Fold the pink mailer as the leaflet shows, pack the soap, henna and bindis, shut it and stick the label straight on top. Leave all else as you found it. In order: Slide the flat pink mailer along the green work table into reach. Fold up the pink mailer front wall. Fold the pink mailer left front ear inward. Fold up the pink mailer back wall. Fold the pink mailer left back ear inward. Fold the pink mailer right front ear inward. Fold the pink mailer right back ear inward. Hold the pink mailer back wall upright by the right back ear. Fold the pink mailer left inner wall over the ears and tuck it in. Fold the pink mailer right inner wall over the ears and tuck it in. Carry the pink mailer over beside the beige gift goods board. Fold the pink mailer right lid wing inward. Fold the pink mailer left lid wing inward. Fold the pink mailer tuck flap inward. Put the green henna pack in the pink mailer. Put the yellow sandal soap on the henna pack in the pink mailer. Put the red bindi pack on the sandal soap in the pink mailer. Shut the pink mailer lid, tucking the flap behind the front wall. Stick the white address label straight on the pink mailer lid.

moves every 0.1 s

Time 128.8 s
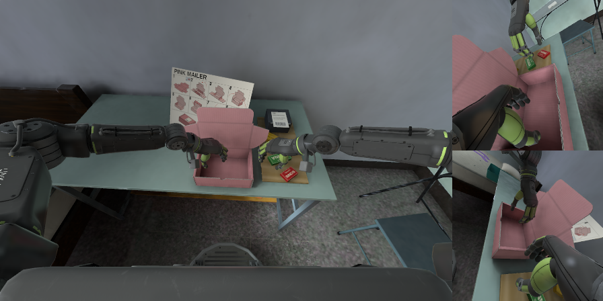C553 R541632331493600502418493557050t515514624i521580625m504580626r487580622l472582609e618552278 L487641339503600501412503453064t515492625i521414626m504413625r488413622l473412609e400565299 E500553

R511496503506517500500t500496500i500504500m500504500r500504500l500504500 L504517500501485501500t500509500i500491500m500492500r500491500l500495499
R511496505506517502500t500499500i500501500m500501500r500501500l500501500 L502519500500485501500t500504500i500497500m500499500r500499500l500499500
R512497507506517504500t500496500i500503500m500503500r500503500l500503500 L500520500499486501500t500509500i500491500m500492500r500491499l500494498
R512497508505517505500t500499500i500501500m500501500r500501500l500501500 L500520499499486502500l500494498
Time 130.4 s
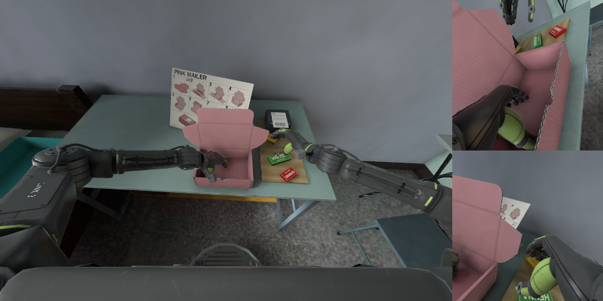C553 R547630352451581532499463593060t514509625i521584625m504584625r487585622l472587609e622579260 L488660340500600500428500430085t515504625i521404626m504403625r488403621l473405607e405583297 E500553

R470501505501503504500e486519514
R484500501501501502500
Lm499500500
R499498499500500500500
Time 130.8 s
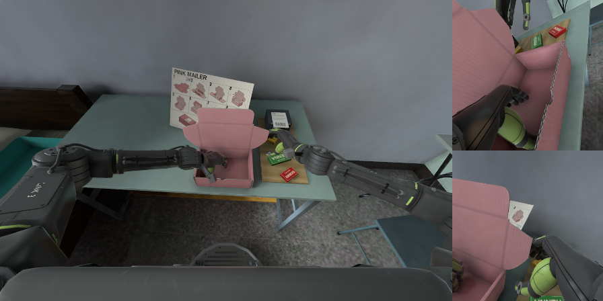C553 R541631353450580533502463593060t514509625i521584625m504584625r487585622l472587609e619584263 L488660339500600500428500430086t515504625i521404626m504403625r488403621l473405607e405583297 E500553

hold
R499499499
L499501500
L499504499
L499507499
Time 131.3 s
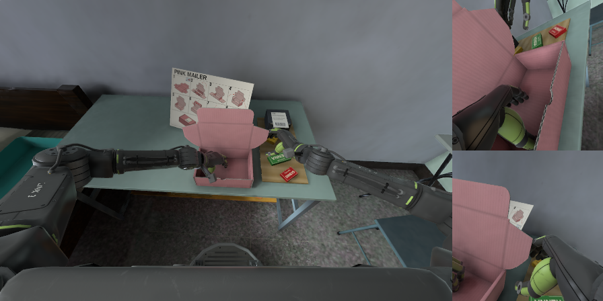C553 R541631353450580533502463593060t514509625i521584625m504584625r487585622l472587609e619584264 L488661340500600500428500430085t515504625i521404626m504403625r488403621l473405607e405583297 E500553

L499508498
L498509498
Lm501499502
Lt501498500m501498502
hold
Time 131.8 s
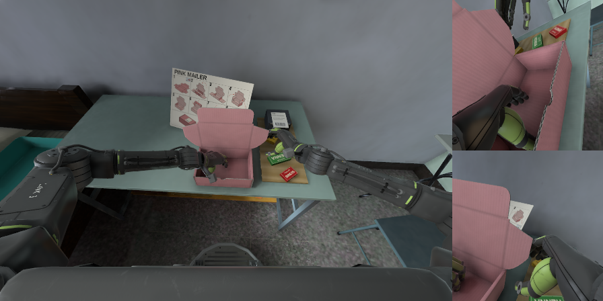C553 R541631354450580533502463593060t514509625i521584625m504584625r487585622l472587609e619584264 L489661341501600501428502430086t515505624i521404626m504405625r488403621l473405607e405584297 E500553

Lt500497500m501497502
R499499492 L498510497t500496501
R497499480501501500500 L498511497m500496502
R494501472501503500500 L498512496t500495501
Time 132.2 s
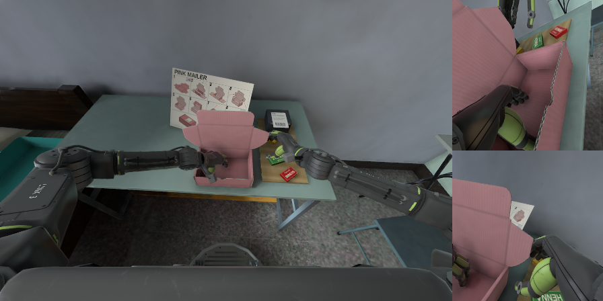C553 R541631350450580534503462593060t514509625i521585625m504584625r487585622l472587609e620585262 L489661341501600502428502430087t515506624i521404626m504406625r488403621l473404607e405584297 E500553

R492502470502504501500 Lt500494501m500494502
R487503472503505502500 Lt500493501
R482504475504506503500i500497500 Lm500493502
R477503481504506503500i500495500 Lt501493501
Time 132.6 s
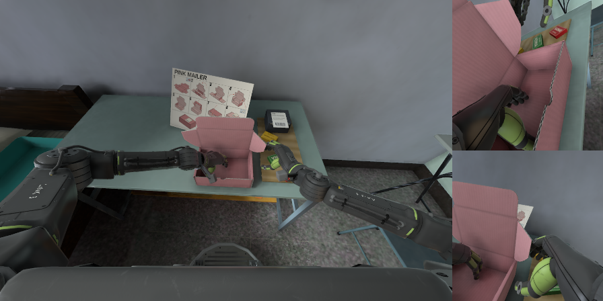C553 R535632338451576542512458590061t514509625i520587625m504584625r487585622l472587609e619591254 L489661341501600502428502430086t515506624i521404626m504405625r488403621l473404607e405584297 E500553

R473501487504506503500t501501500i501498500m500499500r500499500e483526500 Lt501492501m500492502
R470498496504507503500t501504500i501498500r500496500l500496500 Lm500492501
R470496503504507503500t501512499i501494500m500497499r500497500l500497500 Lt501492501
R471496510503507503500t501517498i500491500m500495499 Lt501492501
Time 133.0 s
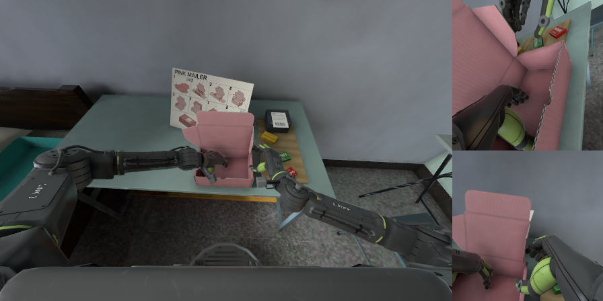C553 R524631337453571552524454585051t516517624i520584625m504582625r487582622l472583609e610603256 L489661341501600502428502430086t515505624i521404626m504404625r488403621l473404606e405584297 E500553

R472497515503507504500t501521496i500487499m500492499r500498500l500498500 Lt501492501m501492501
R475498519503508503500t500512498m500493500 Lt501492501
R478500521504508502500t499488502i501501501m500501501l500499500 Lm501492501
R482501525504507502500m500503501e469515515 Lt501491502
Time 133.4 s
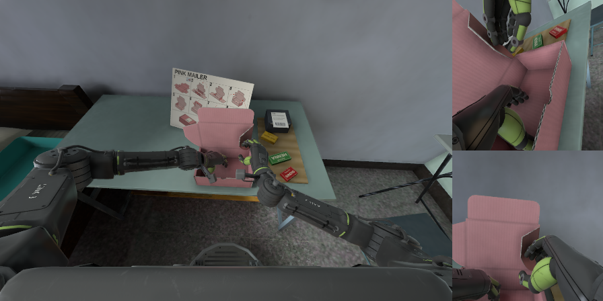C553 R515630344456567560535451580031t516529623i520574625m504576625r487580622l473582609e596614261 L489661341501600502428502430086t515504624i521404626m504404625r488403621l473404606e405584298 E500553

R486503527503506502500i502507501e473509516 L499512498
R491502521502504501500 Lm500492501
R497501511i501504500
hold
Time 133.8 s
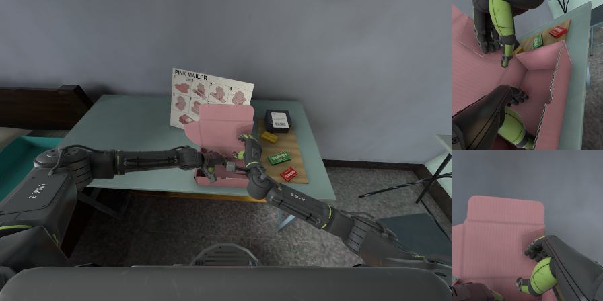C553 R511631352459564565540449576049t515515625i522579626m504579625r487580622l473582609e588617265 L489661341501600501428502430085t515503625i521404626m504403625r488403621l473403606e406584297 E500553

Lt501492501
hold
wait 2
R502500503
hold
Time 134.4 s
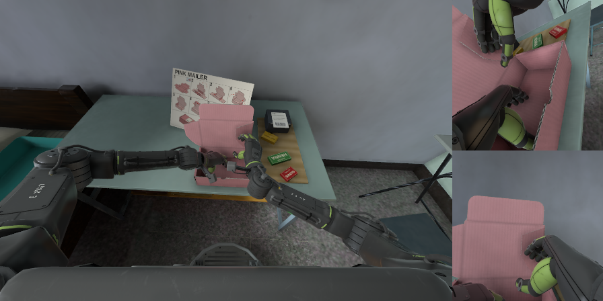C553 R511631353459564565540449576049t515515625i522580626m504579625r487580622l473582609e588617265 L489661341501600502428502430085t515503625i521404626m504403625r488403621l472403606e406584298 E500553

hold
Ri499502499 Lt501492500m500492500
hold
Lt501495501i500497500m500489500r500498500l500497499
Ri500501500 Lm500489500
Lm500488500r500498500
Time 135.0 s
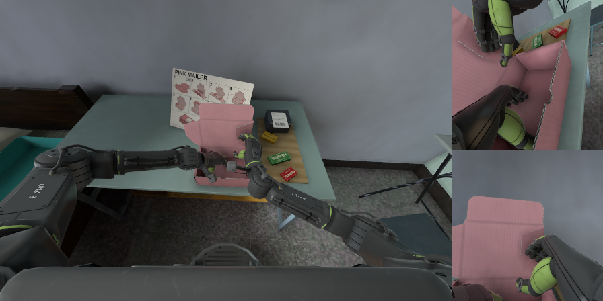C553 R511631353459564565540449576050t515515625i521580625m504579625r487580622l473582609e588617265 L489661341501600501428502430088t515504624i521401626m504401625r488401621l472401605e406584298 E500553

Lt501496502
R501501500i500501501 L499511498
R500501485 L498495497
R498500466t500498500i500503501m500502500r500501500l500502500 L498474495t501497500i500501500m500499501r500501500
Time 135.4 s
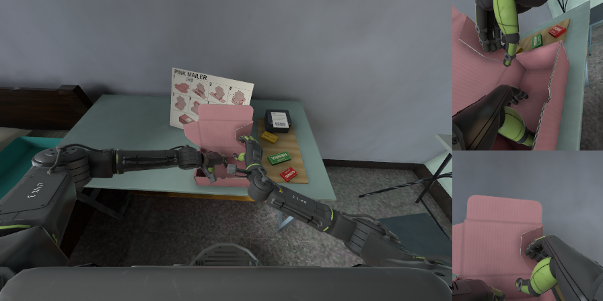C553 R511631348459565564540449576050t515515625i521581626m504579625r487580622l472582609e589617263 L488659339500600500428500430089t515500626i521401626m504392625r488400621l472401605e405583297 E500553

R496499459497497496500e509501484 L496455496500499499500t500498501i500503501m500505501
R495499462495493492500t500497500i500502500m500503500r500503500l500503500e512495495 L490449494500497498500t500491501i499507501m500509501r500504500l500503501
R494500474493491489500 L477457496500494495500t499501499i500503500m500507500l500502501
R494501487492490488500t500497500i500502500m500503500r500504500l500502500 L464469498501490492500t500504498i500501499m500506499r500505500l500503502
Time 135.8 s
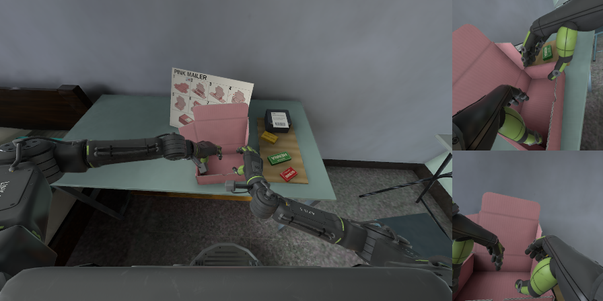C553 R509632334461574555526452584055t515512625i521583626m504582625r487583622l472585609e592616259 L481640338505600501433504426078t515497626i521406626m504401626r488404621l473403606e396574294 E500553

R494501496492490488500 L455481500501488490500t500506498i500500499r500504500l500504502e461489466
R494501498492490488500t500496500i500503500m500503500r500503500l500502500 L453488501501487489500t500500499i500502499m500505500r500505500l500503501e464491463
R495500500492490488500l500502500 L454492502501487489500t500497500i500504500m500505501r500505500l500504502
R496501501492490487500t500496500i500503500m500504500r500503500l500503500 L455495502501487488500t500496500i500505500m500505500r500505500l500505502
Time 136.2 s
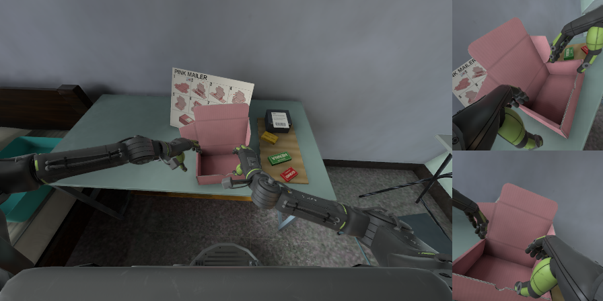C553 R507633333469586540505460591062t515508625i521586626m504585625r487586622l472588609e595612267 L462635339521598505450515415076t515499625i521409625m504407626r488410621l473409608e380570278 E500553

R496501502492490488500m500503500 L457495506501487488500t500496500i500505500m500505500r500504500
R496502502492490488500t500497500i500503500m500504500r500503500l500503499 L460495511502487487500t500496500i500505500m500505500r500504500l500504501
R496502503492490488500 L468495518503488486500t500496500i500504500m500505500
R496503503493490489500t500496500i500503500m500503500r500504500l500504499 L475496524503489486500t500496500i500503500m500505500
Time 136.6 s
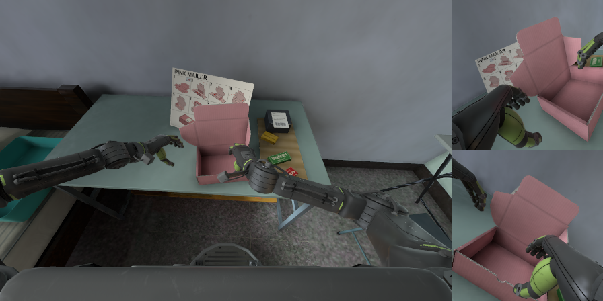C553 R506635334481595525484472595069t515505625i521589626m504589625r487589622l472591609e593606276 L447633346539591514471526408065t515494625i521415625m504413625r488415621l473413610e373569266 E500553

R497506503493489489500r500503500 L486496532504490485500t500496500
R498508502492488490500t500496500i500504500m500503500r500504500l500503499 L497497536505491485500t500495500i500504500
R499510503493488490500e498485517 L517499527504493489500t500499500i500501500
R500513503493487491500t500497500i500504500m500504500r500503500l500503499 L535501514503496494500i500499500
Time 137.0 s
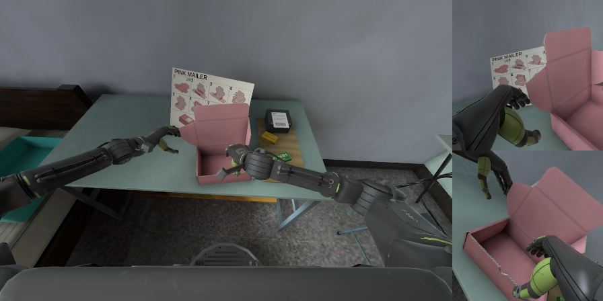C553 R505639335493599512464486592077t515501625i521593626m504592625r487594622l472595607e592601283 L450632359553582523487535407059t515490625i521417625m504416625r488415621l473413610e376577267 E500553

R502517503493486493500 L530501504502498498500
R504522503494485495500t500497500i500503500m500504500r500503500l500503499 L514499500i500499500
R505525503495484496500
R505527503495484497500 L501499498500500500500
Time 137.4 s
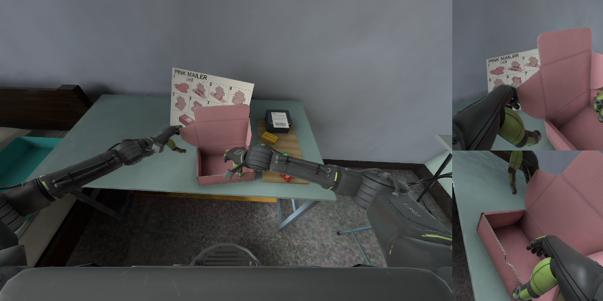C553 R506648336499600503446497584084t515498625i521596626m504596625r487596622l473596606e592597286 L455632360554581525489536407060t515491625i521416625m504416625r488415621l473413610e380585268 E500553

R504524503496490499500
R502519501499496500500 L501499499
R501517499500499500500
R501515499
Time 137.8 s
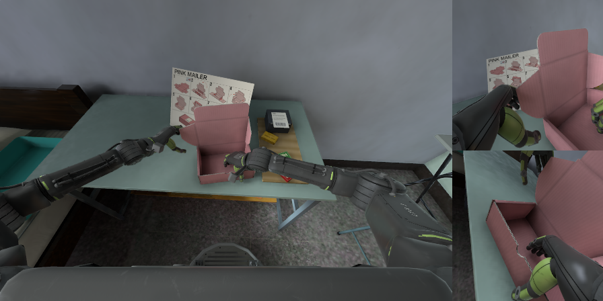C553 R507658337500600500438500578085t515497625i521597626m504597625r487597622l473597606e592598286 L455632360554581525489536407060t515491625i521416625m504416625r488415621l473413610e380585268 E500553

R501510499
hold
hold
R501499500
hold
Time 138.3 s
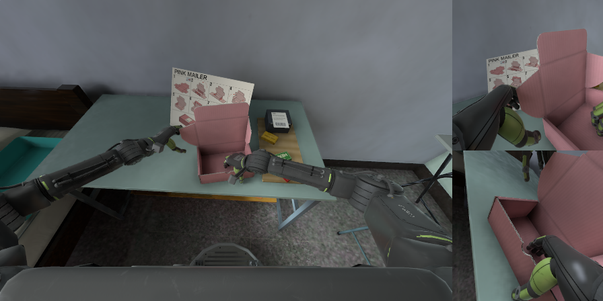C553 R507660337500600500438500578085t515497625i521597626m504597625r487597622l473597606e591599285 L455632360554581525489536407060t515491625i521416625m504416625r488415621l473413610e380585268 E500553

hold
hold
R500498498 L503499498
R500498497
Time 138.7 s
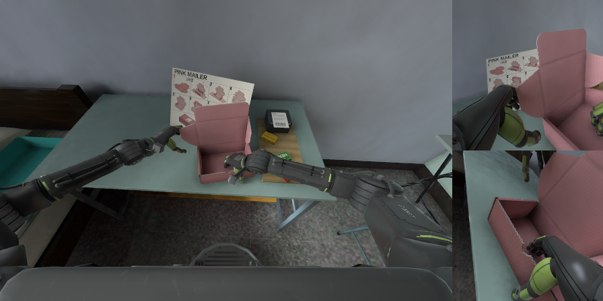C553 R507660337500600500438500578085t515497625i521597626m504597625r487597622l473597606e591599285 L456632359554581525489536407060t515491625i521416625m504416625r488415621l473413610e380585268 E500553

hold
hold
R501480500e504489506
R501461501e507481510
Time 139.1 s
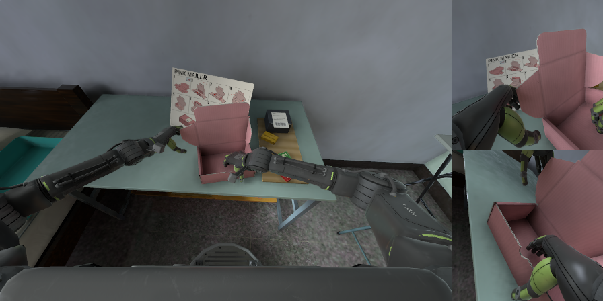C553 R507655337500600500438500578085t515497625i521597626m504597625r487597622l473597606e592597286 L456633359554581525489536407060t515491625i521416625m504416625r488415621l473413610e380585268 E500553

R500452502500499500500e507479511
R500455503500497500500e505480511
R502464512500492500500e503478513
R503475520500488500500
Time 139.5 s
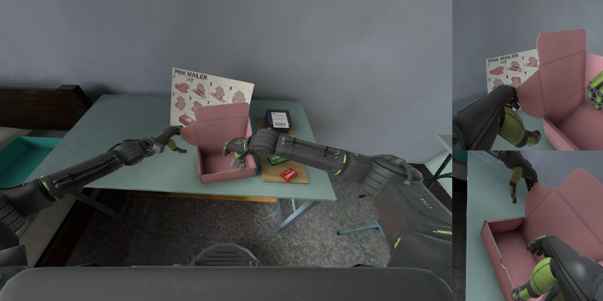C553 R507639339500600500433500575085t515497625i521597626m504597625r487597622l473597606e594588291 L456632359554581525489536407060t515491625i521416625m504416625r488415621l473413610e380585268 E500553

R503499521500487500500
R502521517500489501500
R502537508500493501500
R502541501
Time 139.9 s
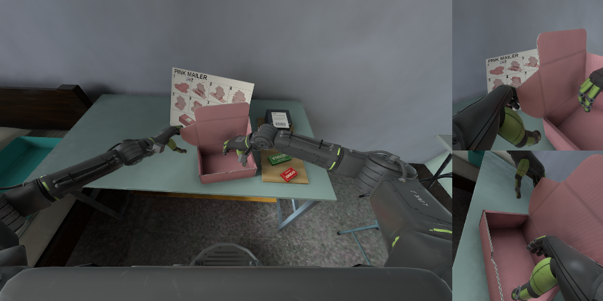C553 R508648347500600500422500563085t515497625i521597626m504597625r487597622l473597606e592588292 L456632359554581525489536407060t515491625i521416625m504416625r488415621l473413610e380585268 E500553

R501533497500500500500
R501522497
R501517498
R501515497
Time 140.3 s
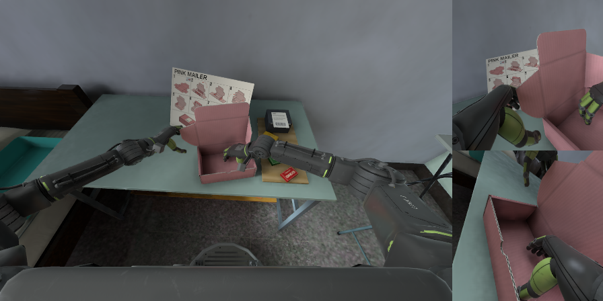C553 R508658346500600500423500563084t515497625i521597626m504597625r487597622l473597606e590593291 L456632359554581525489536407060t515491625i521416625m504416625r488415621l473413610e380585268 E500553

R501508498
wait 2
R501499499
R501500499
R501502499
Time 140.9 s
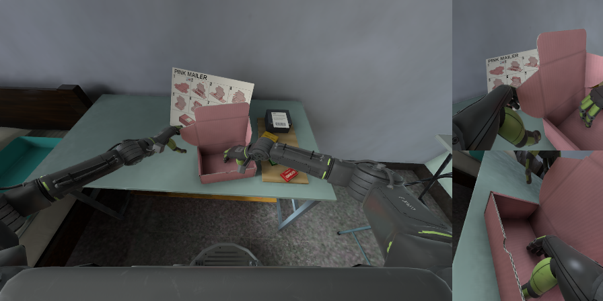C553 R508660346500600500423500563084t515497625i521597626m504597625r487597622l473597606e589594290 L456632359554581525489536407060t515491625i521416625m504416625r488415621l473413610e380585268 E500553

R500504499
R500506499
R501508499
hold
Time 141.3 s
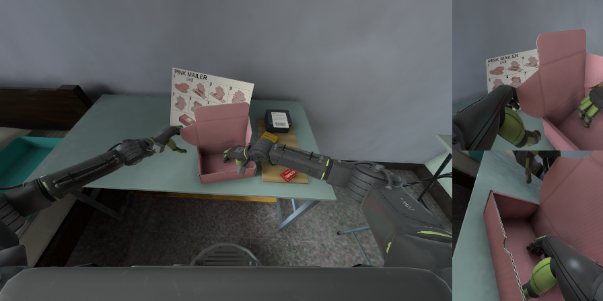C553 R508661347499600501423499563084t515496624i521597626m504595625r487597622l473597606e589595290 L455632360554581525489536407060t515491625i521416625m504416625r488415621l473413610e380585268 E500553

hold
R502507497t500501500m500504501
R502507493499503499500
R502507488499506499500m501505501
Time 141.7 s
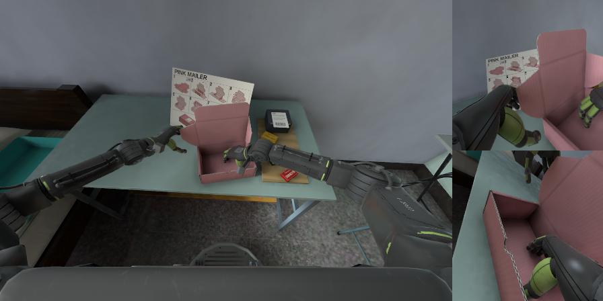C553 R508661347499600501424498565084t513497624i521597626m504595625r487597622l473597606e589595290 L456632360554581525489536407060t515491625i521416625m504416625r488415621l473413610e380585269 E500553

R501508485498507499500t502501500
R500508483498507499500t504500500m501502501
R500507483498507499500t505500500
R501508483498507499500t506500500m501497501
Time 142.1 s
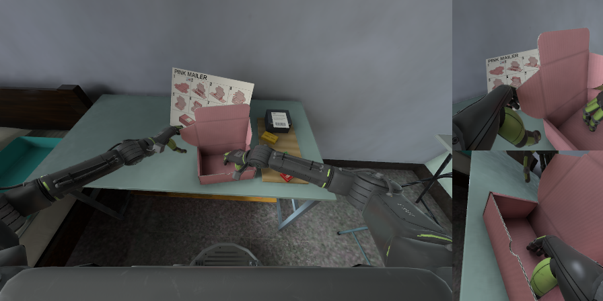C553 R507661341499600501432499573086t512498624i521597626m504602625r487597622l473597606e590598287 L456632360554581525489536407060t515491625i521416625m504416625r488415621l473413610e380585268 E500553

R501508484498507499500m501496501
R501508484498507499500t507499501m501495502
R501508488m501494502
Rt507499501m500493502
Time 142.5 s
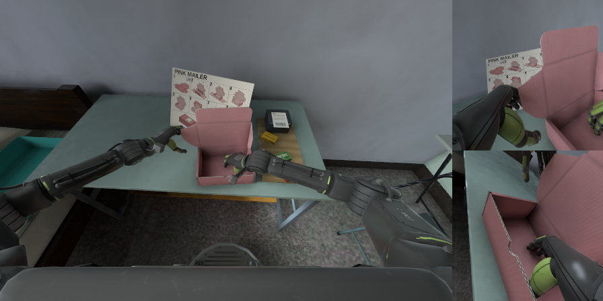C553 R507661338499600501437498578087t514497625i521597626m505601625r487597622l473597606e590601284 L456632360554581525489536407060t515491625i521416625m504416625r488415621l473413610e380585268 E500553

Rt503505501m500497501
Rt501514501i500495501m499496500
R503509495498501499500t501523500i499490501m500494500
R502510496t501526500i499490501m500492500
R502511497t502522500m500493501
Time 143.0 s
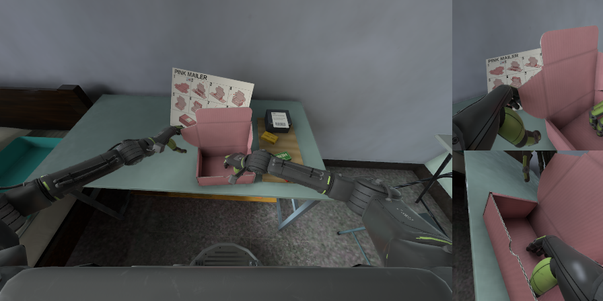C553 R507661338500600500437499578076t514504625i521593626m504598625r487597622l473597606e590601284 L456632360554581525489536407060t515491625i521416625m504416625r488415621l473413610e380585269 E500553

R503512497t502512500i500494500
R503513497t501504500i500498500
Rt501498501i501501500m500499500
Rt501495501i500503500
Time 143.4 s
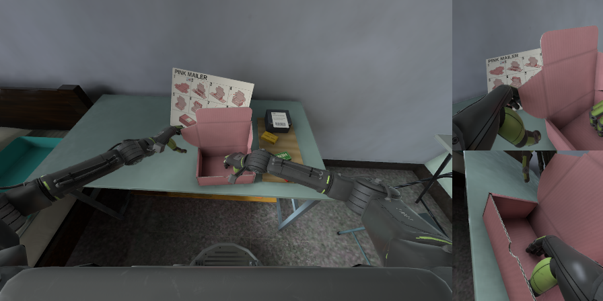C553 R507660338500600500437500578068t514509625i521590627m504594625r487597622l473597606e590601285 L456632360554581525489536407060t515491625i521416625m504416625r488415621l473413610e380585269 E500553

Rt501494500i501504499m500501500
Rt501493499i500504499
Rt501492499i500504499m500502500 L501498497500499500500
Ri500503500 L499495489501494500500
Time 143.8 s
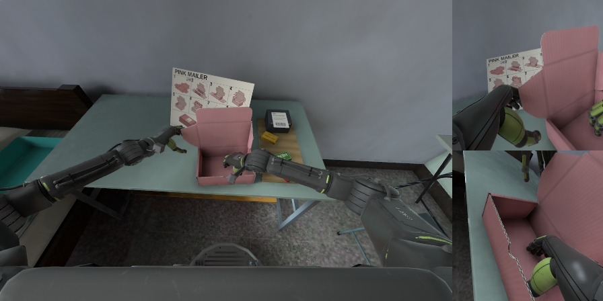C553 R506661338500600500437500578071t514507625i521594626m504593625r487597622l473597606e590601285 L455632359553581526490536407060t515491625i521416625m504416625r488415621l473413610e380586268 E500553

Rt501492500m500503501 L497493480502488500500e499522470
L498496473502489499500
L504499470503493499500
Rt501491499m500504500 L511504470503494498500
